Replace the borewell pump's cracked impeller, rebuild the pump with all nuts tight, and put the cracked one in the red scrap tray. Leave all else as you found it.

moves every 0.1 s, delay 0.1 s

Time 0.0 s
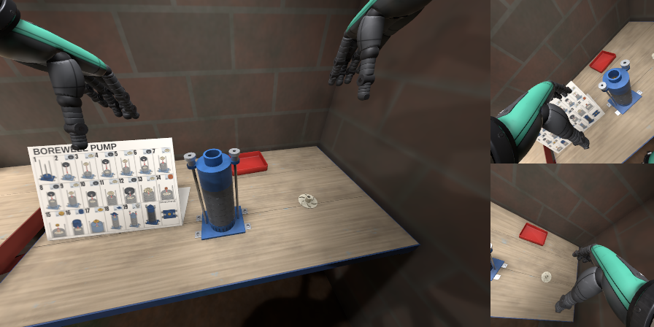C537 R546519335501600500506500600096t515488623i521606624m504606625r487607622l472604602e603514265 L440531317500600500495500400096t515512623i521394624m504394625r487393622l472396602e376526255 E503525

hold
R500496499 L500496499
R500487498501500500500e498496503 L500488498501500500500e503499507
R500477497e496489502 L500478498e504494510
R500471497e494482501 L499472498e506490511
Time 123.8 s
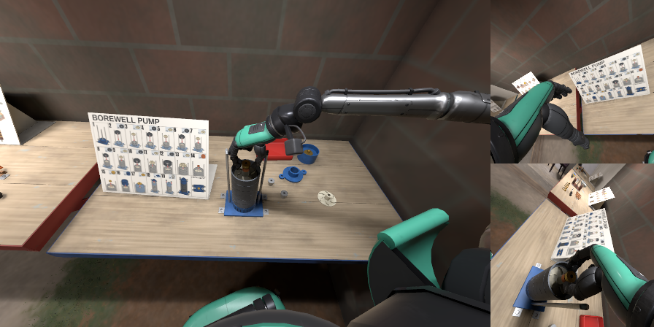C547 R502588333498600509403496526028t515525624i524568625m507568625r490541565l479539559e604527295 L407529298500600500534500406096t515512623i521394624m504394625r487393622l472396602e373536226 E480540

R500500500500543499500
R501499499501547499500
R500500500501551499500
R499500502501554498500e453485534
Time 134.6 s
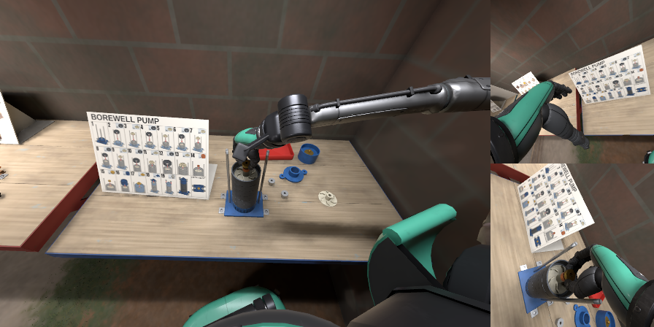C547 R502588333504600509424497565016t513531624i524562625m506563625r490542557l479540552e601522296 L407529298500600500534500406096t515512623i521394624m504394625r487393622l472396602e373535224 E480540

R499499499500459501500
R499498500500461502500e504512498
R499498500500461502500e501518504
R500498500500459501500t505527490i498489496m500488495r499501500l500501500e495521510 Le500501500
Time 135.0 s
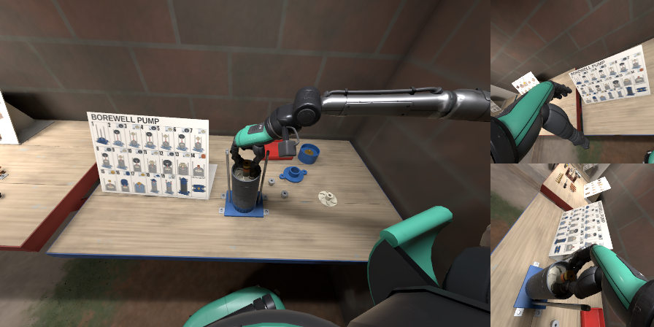C547 R502589333499600509402497522016t513530624i524561625m505562625r490542556l478541551e604526294 L407529298500600500534500406096t515512623i521394624m504394625r487393622l472396602e374535224 E480540

R500498500500455500500e488519515
R499498500500451500500
R499498500499446501500
R500498500499442501500
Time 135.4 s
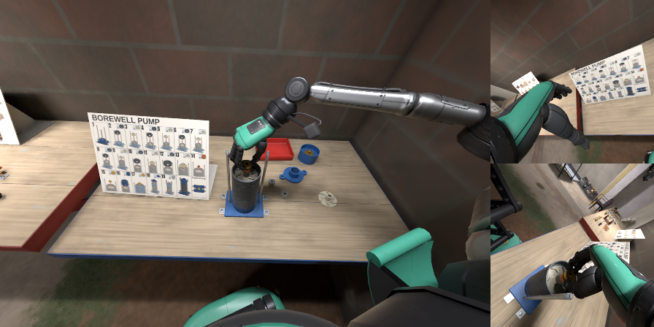C547 R502589334493600506414497449016t515530624i524561625m505561625r490543556l478542551e596534303 L407529298500600500534500406096t515512623i521394624m504394625r487393622l472396602e374536225 E480540

R499498500500440500500e453500531
R499498500500440500500
R499498501500440500500e447496524
R499498501500440499500t500527490m501490495e447493519
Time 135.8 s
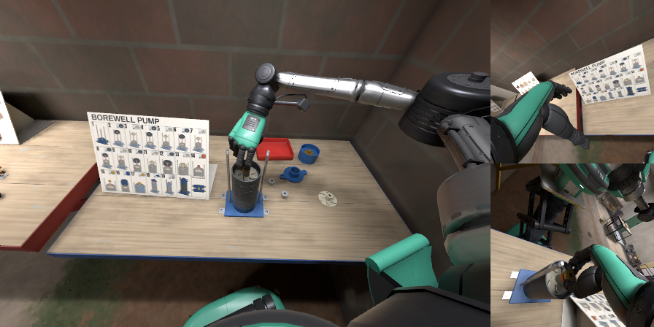C547 R502589333489599499472496404016t516530624i524562625m505561625r490543556l478542551e582534312 L407529298500600500534499406096t515512623i521394624m504394625r487393622l472396602e374535224 E480540

R499498500501440499500e450491514
R499498500501440499500e456491509
R499498500500440499500e460484505
R500498500500447498500e468477501
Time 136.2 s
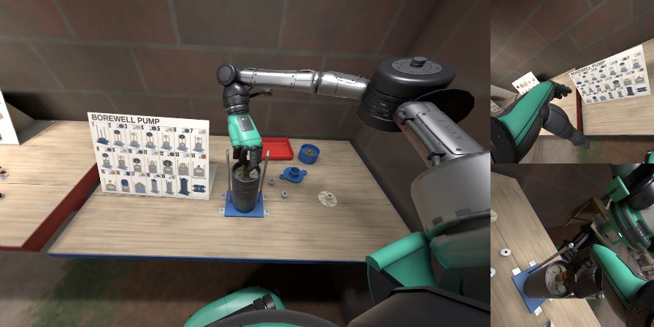C547 R502589333493599491562497422017t515531624i524562625m507563625r490543556l478542551e559530319 L407529298500600500534500406096t515512623i521394624m504394625r487393622l472396602e374535225 E480540

R500498500501468498500
hold
hold
Rt501523491
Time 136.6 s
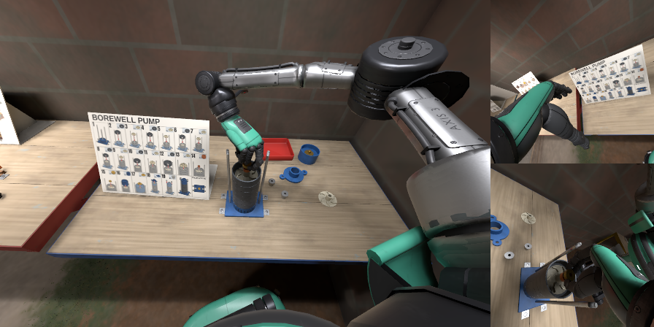C547 R502589333497599490582497442017t515531624i524562625m507563625r490543556l478542551e555526319 L407529298500600500534500406096t515512623i521394624m504394625r487393622l472396602e374536225 E480540

R500498500500503499500t500511497i499495498m500495498e500496499
R501497499500513499500t501500500i500501500m500500501e504497499
R501497499500525500500t501499500m500501500
R501497499500540500500t501499500i500502500m500501499
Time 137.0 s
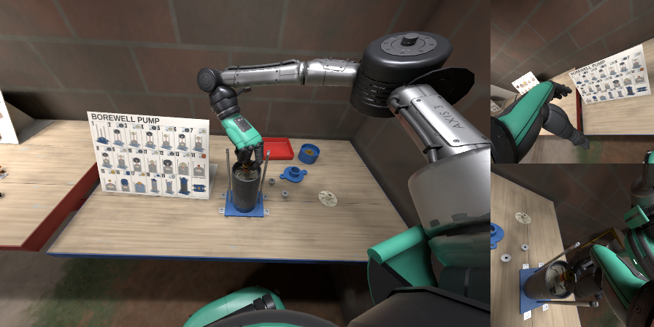C547 R502588333497600491574496433020t514529624i524564625m507564626r490543556l478542551e555525318 L407529298500600500534499406096t515512623i521394624m504394625r487393622l472396602e374536225 E480540

R501499499500552500500t500499500i500502500m500502499e528504497
R501499499500557499500t501497500i500504500m500504500
R501499499500558500500i500503500m500503500e545501489
R501499498500559500500i500501500
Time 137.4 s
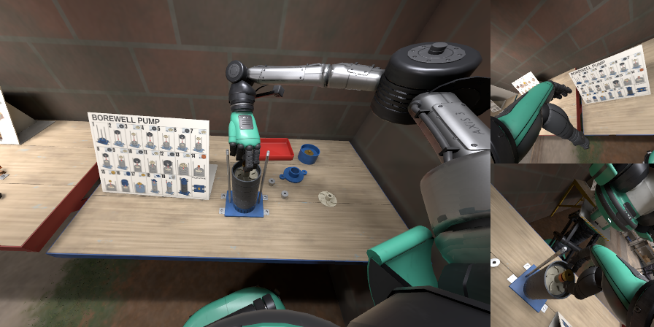C547 R502588333492600496510497401026t515526624i524567625m507567625r490543556l478542551e566527317 L407529298500600500534500406096t515512623i521394624m504394625r487393622l472396602e374535225 E480540

R501499498500559500500r500499502l500499501e551500480
R500499498499559500500i499500500r500500504l500500503
R500499498500559501500r500499504l500499503e550500471
R500500498500558501500r501497504l501498506
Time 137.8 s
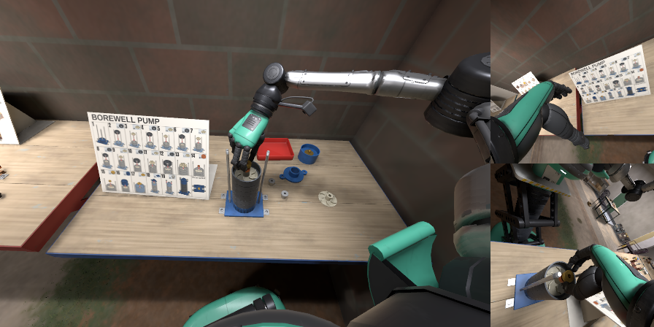C547 R502588333493600503432497427028t515525624i524568625m507568625r490542559l478541553e586527309 L407529298500600500534500406096t515512623i521394624m504394625r487393622l472396602e374535225 E480540

R499500498500556501500r500498504e537498469
R499500498500550500500r500499505
R498499499501543500500l500500502
R498499502501540500500
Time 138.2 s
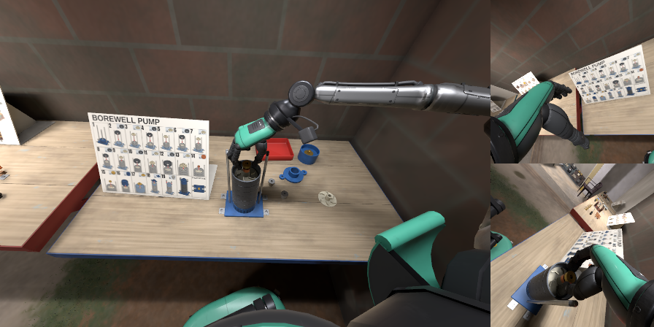C547 R502588333497600507400497492027t515525624i523568625m508567625r490540565l478539558e600526298 L407529298500600500534500406096t515512623i521394624m504394625r487393622l472396602e373536225 E480540

R497500505501540500500m498503501e507505494
R497501505500540499500m498502500l501500500e503510500
R498501502500540499500m499501500e497509506
R500499500501543499500m499500500
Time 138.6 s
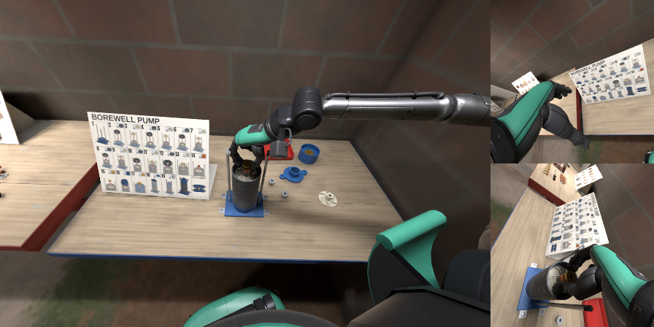C547 R502588333502600508415497553028t515525624i523568625m507569626r490540566l479539559e604528294 L407529298500600499534499406096t515512623i521394624m504394625r487393622l472396602e374535224 E480540

R500498499501547499500
R500499501501551499500
R499500502501555498500
R499500503501558498500e442484535
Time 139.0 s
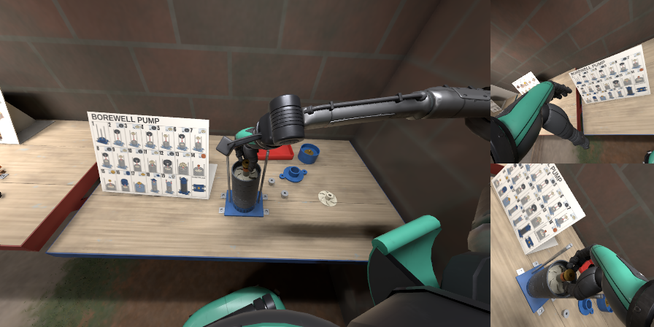C547 R502587333506600505462497592028t515525624i523568625m506569625r490540566l479539559e596526302 L407529298500600500534500406096t515512623i521394624m504394625r487393622l472396602e374535225 E480540

R499499502501559498500e438486529
R500499501501559498500e439490523 Le500500500
R501501500500558497500e442481514
R501499501499558497500e443468504
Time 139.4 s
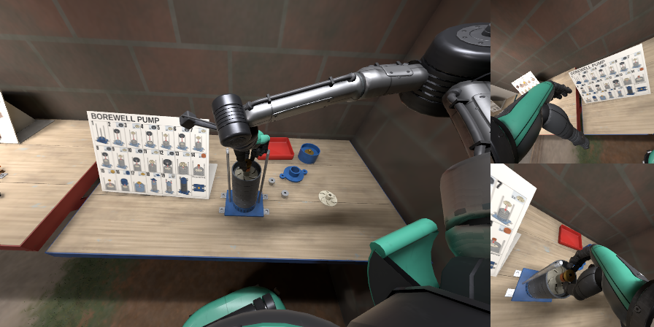C547 R502587333508600499543498590028t515525624i523568625m506569625r490540566l479539559e574521314 L407529298500600499534499406096t515512623i521394624m504394625r487393622l472396602e374536225 E480540

R501500500500559498500e450469498
R501499500500547498500e465484498
R500499500500524499500
hold
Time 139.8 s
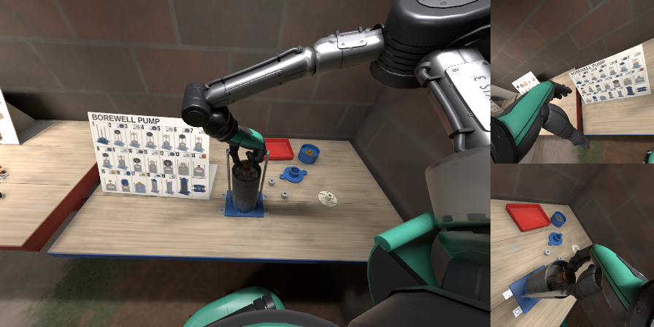C547 R502588333506600493592497539028t515525624i523568625m506569625r490540566l479539559e554511315 L407529298500600500534500406096t515512623i521394624m504394625r487393622l472396602e374535225 E480540

R501500500
hold
hold
R500500500500499499500t500503500i500498500m500497500
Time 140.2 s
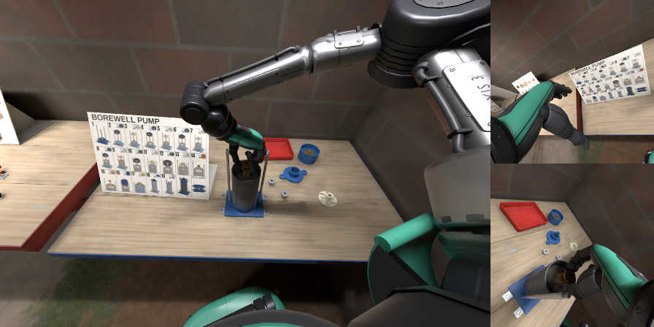C547 R502588333506600493592497538028t515525624i523568625m506569625r490540566l479539559e553511315 L407529298500600500534500406096t515512623i521394624m504394625r487393622l472396602e374535225 E480540

R500500500500498499500t500505500i500496500m500495500
R500500500500498500500i500496500m500495500
R500500500500497501500t500499500i500495500m500495500
R501500500500492500500t500499500i500495500m500496500
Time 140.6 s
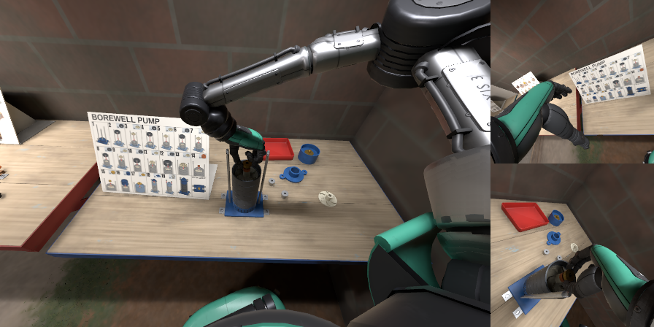C547 R502588333507600493591497541021t515527625i524564625m506563626r490540566l479539559e553511315 L407529298500600500534500406096t515512623i521394624m504394625r487393622l472396602e374535225 E480540

R500500500500483500500t501511497i499496499m500496498r500500499l500500499
R500500499500466501500t502523493i499493497m500493496r500500497l500500498e516492495
R500500499500451501500t503530488i498489495m500490494l501500497
R500499499500443501500t502528490m500489495r500500497e539492489
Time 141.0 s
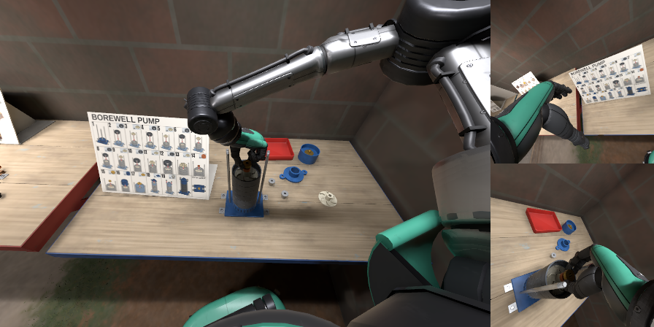C547 R502588333508600496572497570017t516530624i524563625m506562625r490540564l479539558e557509314 L407529298500600500534499406096t515512623i521394624m504394625r487393622l472396602e374535225 E480540

R500499499500441501500i498487496m500488495r500500497l501501498
R500499499500440501500r500500497l500500498
R499499498500441501500r500500497l500500498e566525481
R499499498500442501500r500501497l500500498e568537476
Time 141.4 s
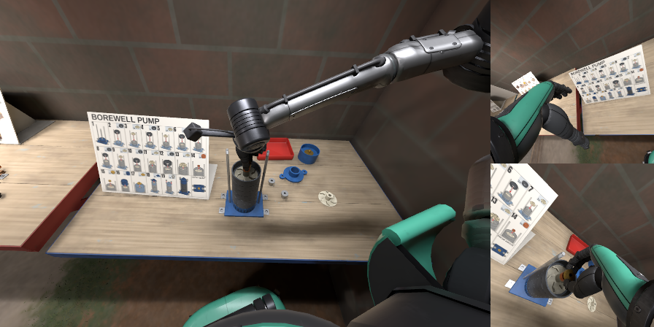C547 R502588333509600503495497600017t516530624i524563625m506562625r490540560l479540555e576509308 L407529298500600500534500406096t515512623i521394624m504394625r487393622l472396602e374535225 E480540

R499499498500443502500
R499499498500448502500r500501498l500501498
R499499498500454501500
R499499498500457501500e516508486
